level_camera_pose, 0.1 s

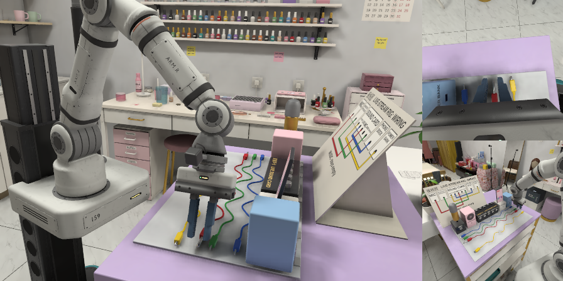R -11 369 524, -11 92 -39, -96 0 27, 20. Camera 412, 1 32 95, 100 -3 0
R497592381489592461404500527020

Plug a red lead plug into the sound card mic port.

R497597380489592462404500528020
